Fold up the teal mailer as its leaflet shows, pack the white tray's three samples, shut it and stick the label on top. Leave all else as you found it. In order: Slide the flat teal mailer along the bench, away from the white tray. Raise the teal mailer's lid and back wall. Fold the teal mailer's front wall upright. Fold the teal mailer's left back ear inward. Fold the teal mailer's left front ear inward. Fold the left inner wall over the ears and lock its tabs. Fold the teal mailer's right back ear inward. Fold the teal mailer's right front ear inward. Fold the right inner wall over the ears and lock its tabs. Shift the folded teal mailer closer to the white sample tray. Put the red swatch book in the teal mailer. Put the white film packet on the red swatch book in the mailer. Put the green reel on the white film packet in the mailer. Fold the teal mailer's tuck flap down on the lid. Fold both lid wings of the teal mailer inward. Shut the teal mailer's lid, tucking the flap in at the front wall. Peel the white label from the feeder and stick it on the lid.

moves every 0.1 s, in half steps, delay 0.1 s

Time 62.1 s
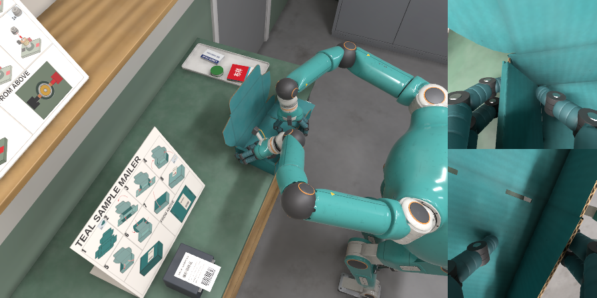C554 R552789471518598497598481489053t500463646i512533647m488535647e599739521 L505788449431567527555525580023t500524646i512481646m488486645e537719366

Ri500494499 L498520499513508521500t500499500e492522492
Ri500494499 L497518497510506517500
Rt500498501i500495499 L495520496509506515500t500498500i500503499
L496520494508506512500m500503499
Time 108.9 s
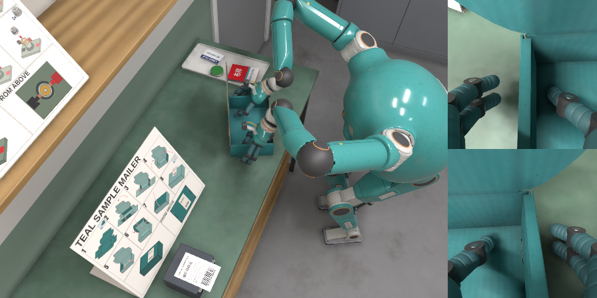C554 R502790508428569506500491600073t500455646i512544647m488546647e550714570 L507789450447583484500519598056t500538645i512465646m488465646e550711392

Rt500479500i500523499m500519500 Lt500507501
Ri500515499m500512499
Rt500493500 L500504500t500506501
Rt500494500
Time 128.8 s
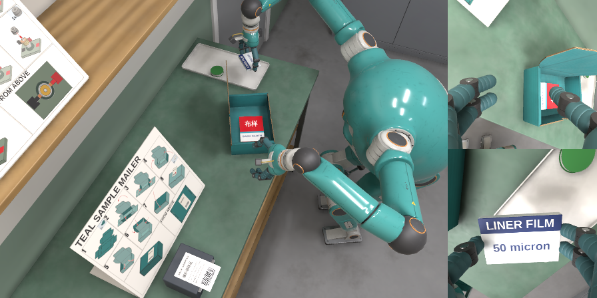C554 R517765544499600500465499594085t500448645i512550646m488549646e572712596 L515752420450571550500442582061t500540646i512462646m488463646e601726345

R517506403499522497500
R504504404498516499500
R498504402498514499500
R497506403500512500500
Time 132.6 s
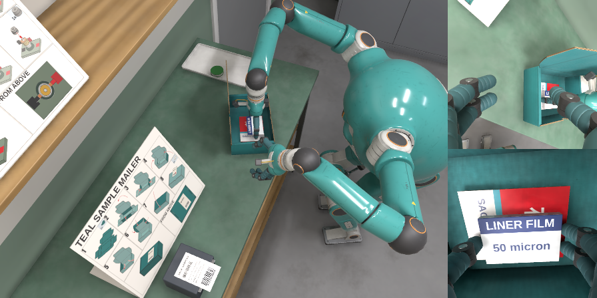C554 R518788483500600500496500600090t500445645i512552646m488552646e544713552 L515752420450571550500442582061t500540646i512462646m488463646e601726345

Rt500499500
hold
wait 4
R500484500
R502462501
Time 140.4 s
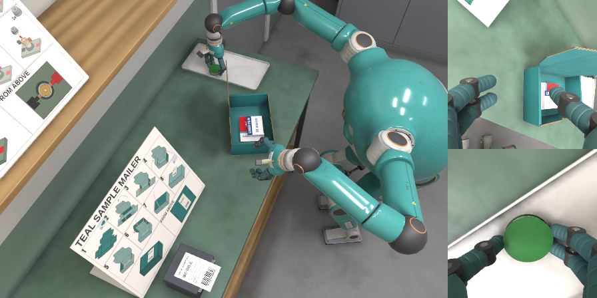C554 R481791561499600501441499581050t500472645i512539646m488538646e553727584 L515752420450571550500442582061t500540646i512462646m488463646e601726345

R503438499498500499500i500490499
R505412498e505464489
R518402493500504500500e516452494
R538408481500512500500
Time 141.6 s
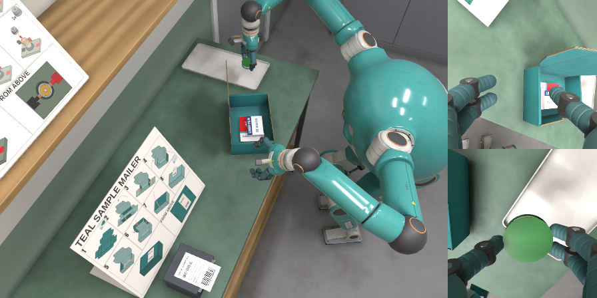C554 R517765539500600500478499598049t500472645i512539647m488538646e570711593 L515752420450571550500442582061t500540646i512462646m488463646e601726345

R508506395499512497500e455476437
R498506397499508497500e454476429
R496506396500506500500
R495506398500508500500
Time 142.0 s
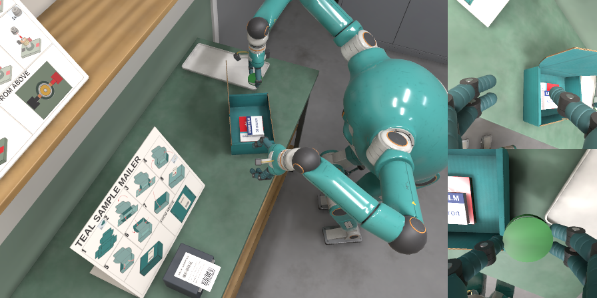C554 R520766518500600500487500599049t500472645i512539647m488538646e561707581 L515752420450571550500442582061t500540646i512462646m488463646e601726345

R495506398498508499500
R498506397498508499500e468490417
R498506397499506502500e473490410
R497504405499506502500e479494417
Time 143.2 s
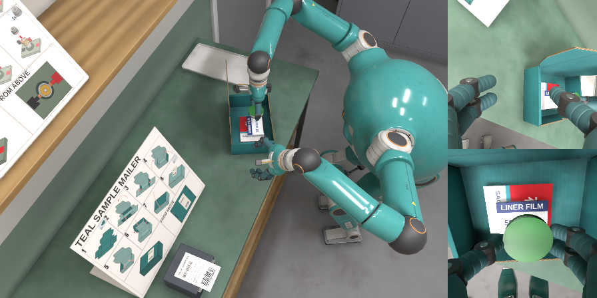C554 R519770482500600500496500600049t500472645i512539647m488538646e549705552 L515752420450571550500442582061t500540646i512462646m488463646e601726345

R496554500
R497548501
R498536499
R500526500
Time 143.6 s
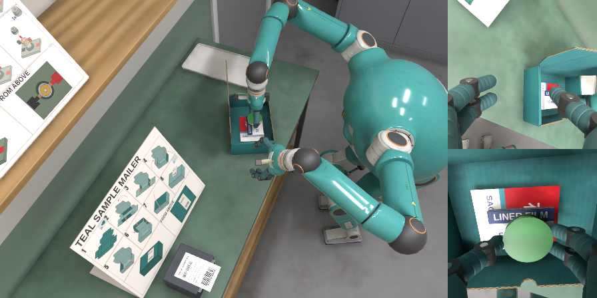C554 R518781483500600500497500600049t500472645i512539647m488538646e546710552 L515752420450571550500442582061t500540646i512462646m488463646e601726345

R500520500
R500510500
Ri500492499
hold
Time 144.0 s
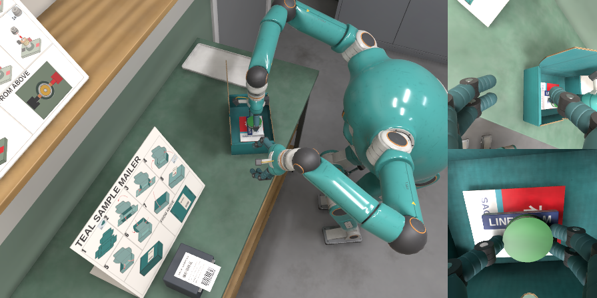C554 R518785483500600500497500600049t500472645i512539646m488538646e545711551 L515752420450571550500442582061t500540646i512462646m488463646e601726345

hold
R500500500500500500500
hold
Ri500490499
hold
Rt500505499i500494499m500497500 L496486509505496493500
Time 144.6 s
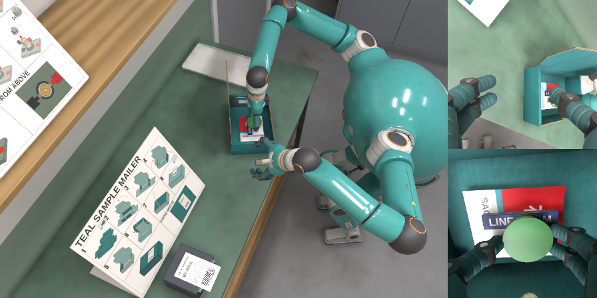C554 R518785483500600500497500600049t500472645i512539646m488538646e545711551 L515752420450571550500442582061t500540646i512462646m488463646e601726345

Rt500501500i500499500m500499500 L489454530516488477500
Rt500499500i500501500m500501500 L481424551528482464500
Rt500498500i500503500m500503500 L480414559532480459500
R499492502t500497500i500504500m500504500 L480414559533480458500
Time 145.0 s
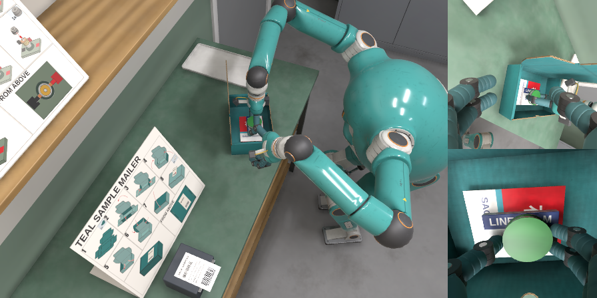C554 R518785483500600500497500600052t500470646i512540646m488538646e545711551 L512741428458572556481433572061t500540646i512462646m488463646e593723348

R500474504t500492500i500506500m500506500 L480414559531480457500
R501452509t500490500i500504500m500504500 L479422565531480457500e436464549
R500434520500500504500i500500501m500500501 L478438573528482460500e441466551
R501434539505498513500i500496500m500497500 L476460577523486462500e442472554
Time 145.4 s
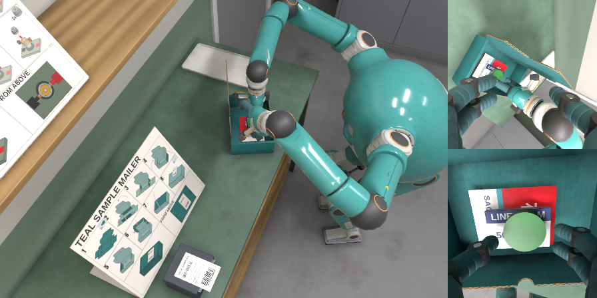C554 R518778484499600500497500600065t500462646i512544646m488543646e546709553 L508724441472569567449430550061t500540646i512462646m488463646e578717357

R504456567514496530500e532474553 L474480582518488462500
R506480589521496542500e531488570 L475492585513490464500
R504492597524496547500e527504574 L475500585512492466500
R505502591522496546500e521516568 L477510575511496474500
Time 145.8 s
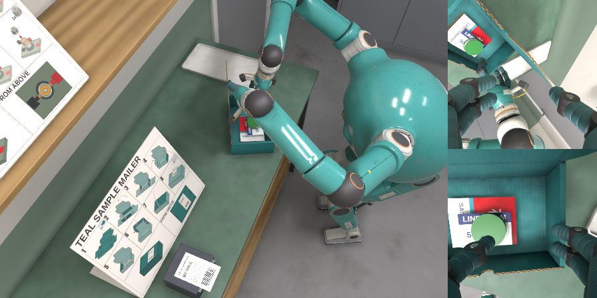C554 R518770499476596510495488599064t500459645i512541646m488541646e553704563 L503720459485567573428442538061t500540646i512462646m488463646e565711370

R504528573519496538500e510528554 L479534550507502490500
R502550551512498527500e500528530 L485550524503510503500
R501568524e488528508 L490560504501514513500
R500572506503500503500 L493552497500512515500
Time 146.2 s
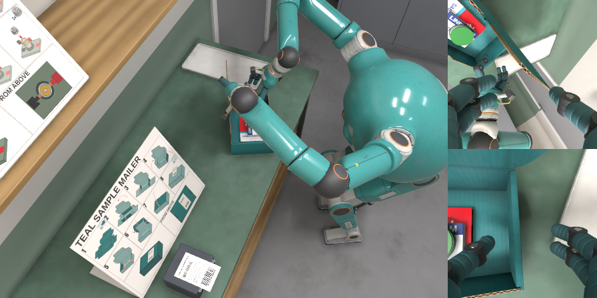C554 R519776514453586519497476597064t500459645i512541646m488540646e556709575 L500727468492564576425445538061t500540646i512462646m488463646e558713377

R501560498 L497528497
R501546498 L500508500499502502500
R500534500
R500524500
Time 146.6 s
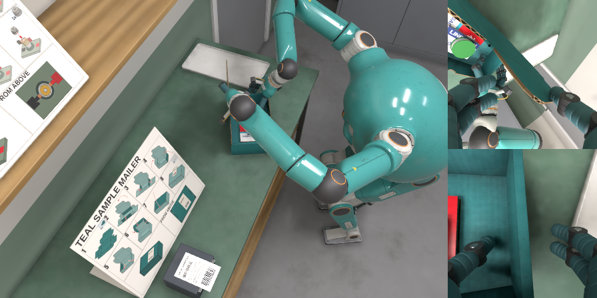C554 R519788513452585520497476597063t500460645i512541646m488540646e551715573 L499733468491564576430442541061t500540646i512462646m488463646e557716375

R501518503
R500516504t500497501
Rt500496501
Rt500495501
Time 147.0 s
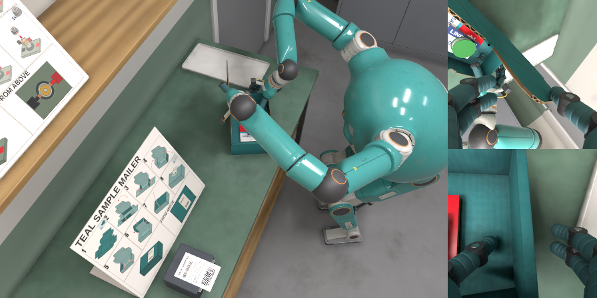C554 R519789513451585518497478597061t500462645i512541646m488540646e551715574 L499733468491564576430442541061t500540646i512462646m488463646e557716375

Rt500500501i500499500m500499500 L499504497499506508500
Rt500504500i500496500m500496500 L502510496501520524500
Rt500507500i500494500m500493500 L504516495501530539500
Rt500498501i500498500m500498500 L507518494498534545500
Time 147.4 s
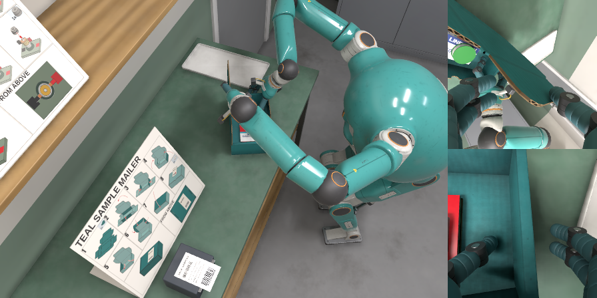C554 R519789513451586518497478598059t500463644i512539646m488539646e551715574 L500734468491563577442434547061t500540646i512462646m488463646e557718374

L510514496496532546500t500499499
Rt500496501m500502500 L514510497492528549500
Rt500496501 L518512499492526551500
Rt500496502 L519518497490524550500t500498500
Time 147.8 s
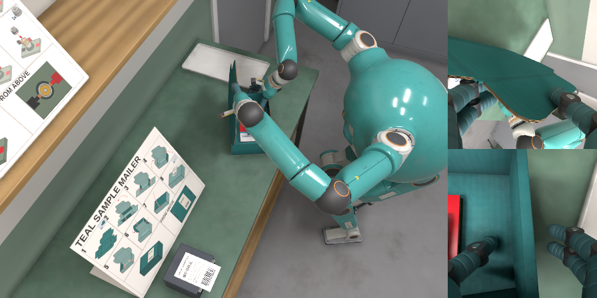C554 R519789513451586518497478598058t500462645i512537646m488537646e551715574 L503736467486562577480422559061t500540645i512462646m488463646e559721370

Rt500496502 L516526498489524547500
L512536498488522545500e517508481
Rt500496501 L505548498490520535500t500495500i500497501e513510484
Rt500495501 L499554497490514519500i500495501
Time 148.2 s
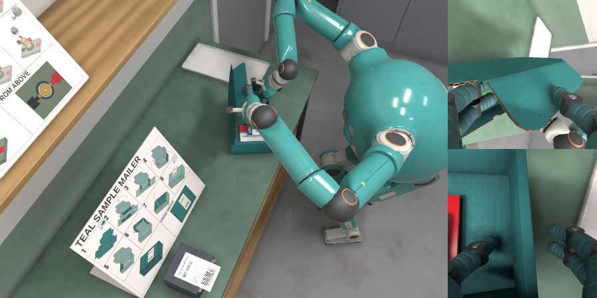C554 R519789513451585518497478598058t500462645i512537646m488537646e551716574 L506741466477561576517426565062t500543645i512465646m488463646e563723365

L492554492489504506500t500496500i500501500m500502500
L489550489487492501500t500492500i500506500m500504500
Rt500495501 L487544486483482499500
Rt500495501 L480538485480476500500m500503500
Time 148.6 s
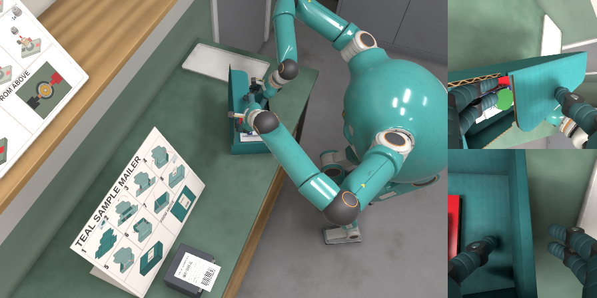C554 R519789513451585518497478598059t500462645i512537646m488537646e551716574 L506750465474565571522432570064t500546645i512466646m488465646e564725364

L477528488484478502500
Rt500494501 L485520494491486501500t500493500i500494500m500496500
L498508495493494497500t500493500
L514494488490498493500i500494500
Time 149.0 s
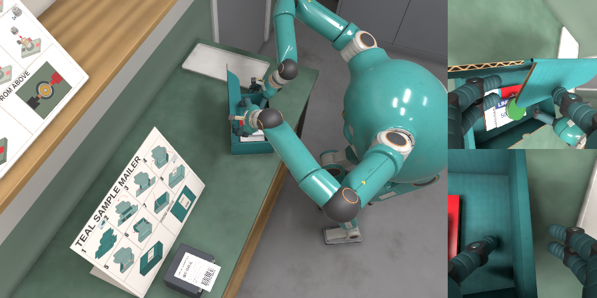C554 R519789513451585518497478598059t500462645i512537646m488537646e551716574 L503753463465570562514438577060t500543646i512467647m488465646e564722365

L527476481483500489500t500493500
L536458476477504488500
R500508504 L536446476471510488500t500495499
R500490504t500493501 L534438477468516489500
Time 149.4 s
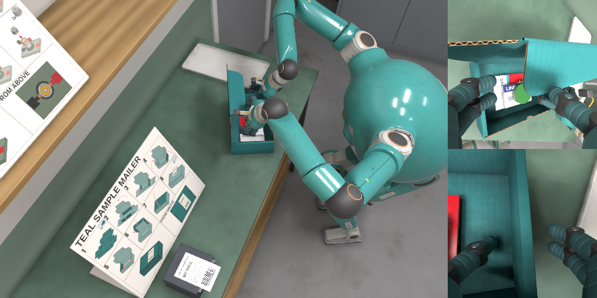C554 R519789513451585518497478598059t500462645i512537646m488537646e551716574 L510747458471580553513449585059t500538646i512463647m488462646e565719366

R500464506t500494501e513476501 L525428478466524488500e485450546
R500428511503500499500t500499500e529462514 L505420478465534490500t500501500
R501404518495498496500t500504499e545462538 L484424482468542493500t500503500
R502392525484492487500t500505499e562474565 L462446493470548494500
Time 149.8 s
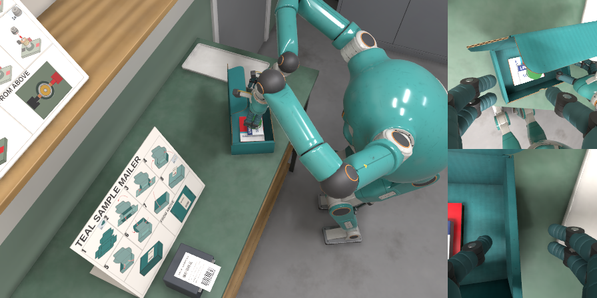C554 R519778515453586519497477597064t500456646i512537646m488537646e554711576 L513731453486592536528469591057t500536645i512462647m488462646e562709375

R503388529471484477500 L446474503472548495500
R506386531460478470500e563520581 L443508513477540497500
R502386525457476469500 L453522513486528498500t500501501
R489392511465472470500 L474516504492514499500
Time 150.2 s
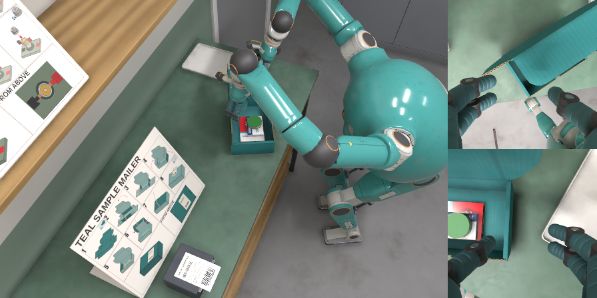C554 R520754520468594493483502599060t500460645i512537646m488537646e568710591 L503728454499598521555483582059t500538645i512462647m488462646e553705394

R477396492476468475500
R466408477488466482500 L499502497
R455420468497464488500 L500502500
R446440464504462491500e447470410
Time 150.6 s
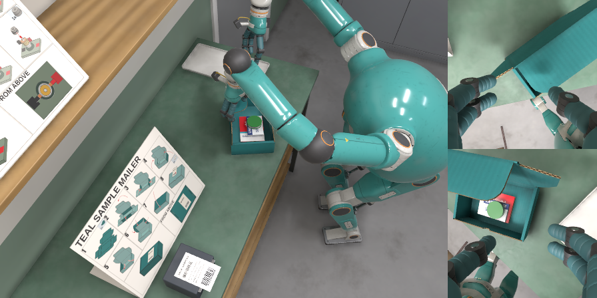C554 R513731517490596473460521589060t500460645i512537646m488538646e563708584 L501729454500598519558484580060t500539646i512462647m488462646e551705399

R441468464508462492500e453472406
R442500469512464497500e455486411
R450520479513470499500e464498431
R472518490509484499500e481504464
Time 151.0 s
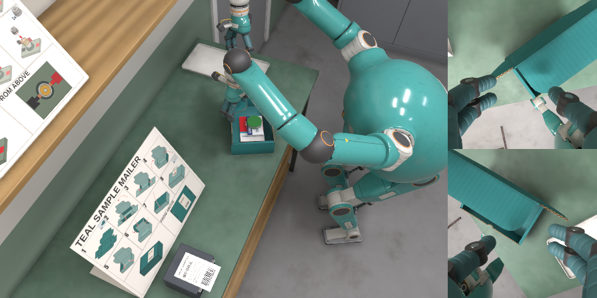C554 R503728511500598479441518579060t500460645i512537646m488538646e555704570 L501729454500598519558484580060t500539646i512462647m488462646e551705399

hold
hold
hold
R485508505501500498500 L487510499499500497500
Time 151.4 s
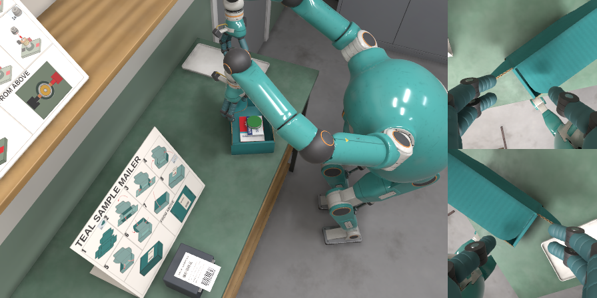C554 R501730510501598481438516577060t500460645i512537646m488538646e553705565 L501729454500598519558484580060t500539646i512462647m488462646e551705399

R473516508502500494500 L477522499499498493500
R471526507504498495500 L476530501496500494500
R478528506503498497500 L487532501
R490532504501498498500 L496534498501504498500
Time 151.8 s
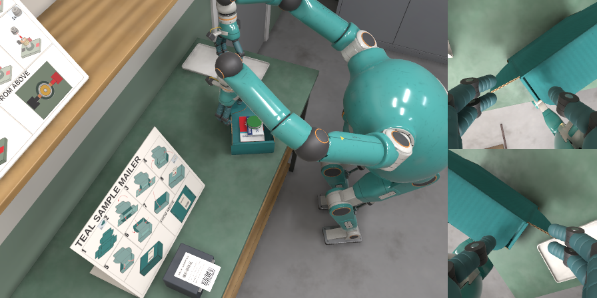C554 R496734511504598483437516576060t500460645i512537646m488538646e551706562 L497734454503598517557484580060t500539646i512462647m488462646e548707402

R498536504499496497500 L500536496506506496500
R498538504493492495500 L500538496510508491500
R498538504489490491500 L500540496511508489500
R498536504491496492500 L500536496509500495500
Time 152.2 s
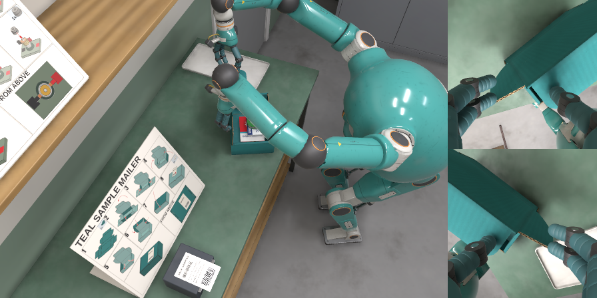C554 R496742512510597479434522572060t500460645i512537646m488538646e548712564 L497742454510597523560476576062t500541646i512462647m488462646e546713398

R499534502493506495500 L501530498503488499500t500497499
R506522500498522499500 L507518499500474500500
R514510502500536500500t500502500 L513510499499462502500
R517504501499544502500 L517504501499456502500t500498500
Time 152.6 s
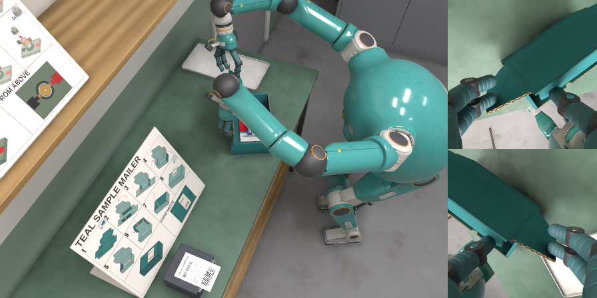C554 R497746513509596475442525578060t500460645i512537646m488538646e549714568 L498746453507596526550474582060t500539645i512462647m488462646e547715394

R519504497499544502500e526488537 L518504503500456500500e522488468
R519504495498544499500 L518504510502456501500
R520502489496544498500 L518504514502458501500
R517502479500536500500 L514502523500466500500
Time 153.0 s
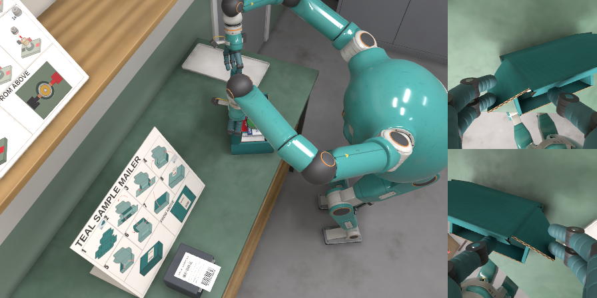C554 R500747512500596472469526592059t500462645i512537646m488538646e554712576 L502746454497596528523474594059t500538645i512462647m488461646e551713387

R513500469504526500500 L510500533496474500500
R507498462506516500500t500499500 L505500539491484501500t500501501m500503500
R503498462508508501500m500496500 L501498539491494501500m500506500
R500498474m500494500 L497500527496498500500t500502501m500507500
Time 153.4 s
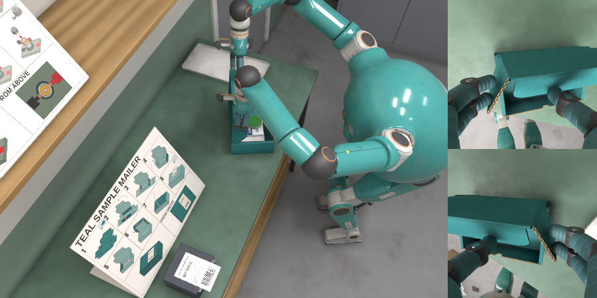C554 R503747506495597476485523596061t500462645i512537646m488542647e555710575 L504746461493597523508477597061t500538645i512462647m488457646e552710389

Rt500499501m500493500 Lm500508500
R500500496m500493500
Rm500493500 L500500504i500502500m500507500
Lm500507500
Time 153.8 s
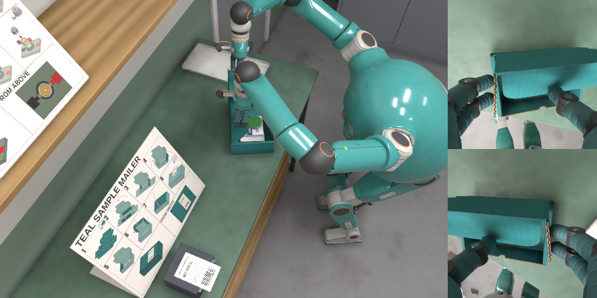C554 R503747504494597478486521597061t500461646i512539646m488540647e554709572 L504746463493597522508479597061t500539646i512460647m488460647e551710392

Rm500494500 Lt500501500i500503500
Rt500500499 Lm500506500
Rm500494499 Lt500501500
Lt500501500m500505499
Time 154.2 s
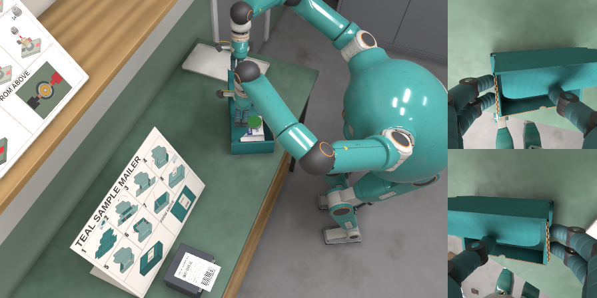C554 R503747504494597478486521597061t500461646i512539646m488539647e554709572 L504746463493597522508479597060t500539646i512461647m488462647e551710392

hold
hold
Li500503500
R501498498497500501500t500498500i500502500m500497500 L501500503502498501500t500503500i500501500m500502500
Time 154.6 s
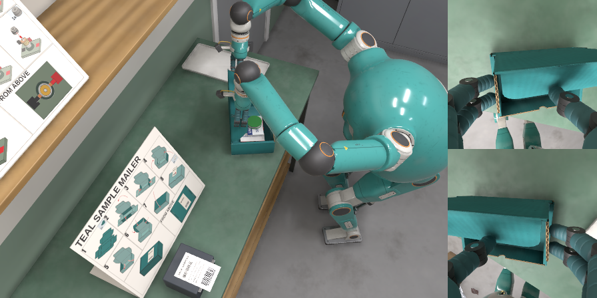C554 R503747504494597478486521597060t500461645i512538646m488538647e554709572 L504746463493597522508478597060t500539646i512462647m488463647e551710392

R505494498488506503500m500498500 L507496503512492503500
R509492499476512505500 L512492503523488508500t500503500i500500499m500501500
R511492505468512504500m500498499 L513492499530488506500m500501499
R512496507466512503500 L513494495533490505500i500500499m500501499
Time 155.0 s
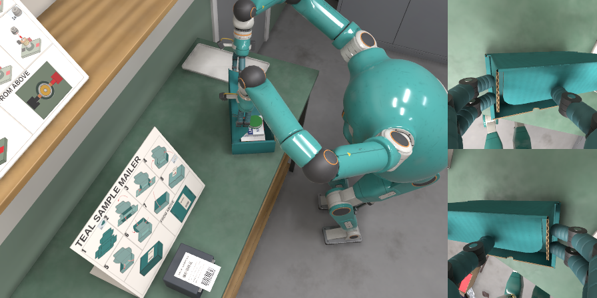C554 R504746503490594467490532594064t500459645i512540646m488539647e556710577 L505745463488594532503468595064t500542646i512461646m488461647e553711387

R511498511467518501500e538518559 L510498491533482503500e535518437
R510500513467526501500t500500501m500497500 L511500489535474504500i500500501
R510500513466532503500t500501501 L510500487534468506500t500499500i500499501m500502500
R510502513465536505500 L510502487534464508500
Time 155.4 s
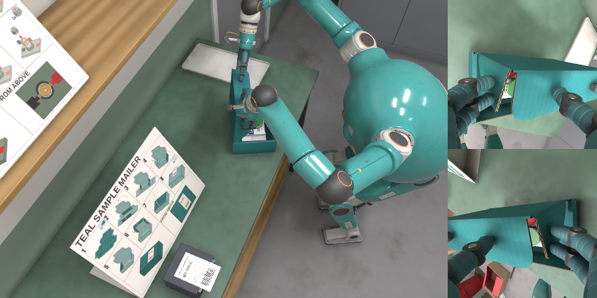C554 R506745505480581445506558582065t500458646i512540646m488540646e566716593 L508744461476581554489443581066t500543646i512460647m488460646e562716370

R510504513474538506500 L511502489527464507500t500498500
R509506510482538507500 L512506492520464509500
R507506509483542508500t500501500 L509506493516458509500
R509508508485544509500m500498500 L510508491513456510500
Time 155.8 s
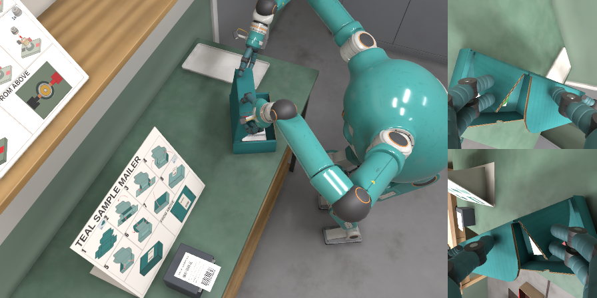C554 R508745507461570440521570569064t500459646i512540646m488539646e574718600 L509745459457570557474430567064t500541646i512460647m488460646e569717363

R511510505491538507500m500499500 L512508497510462507500
R510508502495528502500 L512508498505472504500
R506506500498516499500t500500499 L504506500500484500500
R502504501m500500501
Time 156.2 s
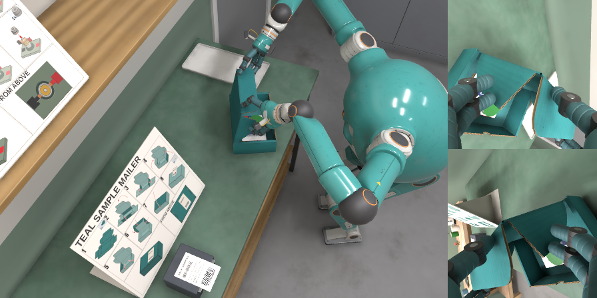C554 R510747509445565448533575557064t500458646i512540646m488538646e580718604 L511746458441565548463425555064t500541646i512460647m488461646e573717361

Rm500501500 Lm500500501
R498502499500500500500t500502500
Rm500501500
Rt500503500
R500500500500498500500t500497500i500505500m500506500 Lt500505500i500495500m500495500
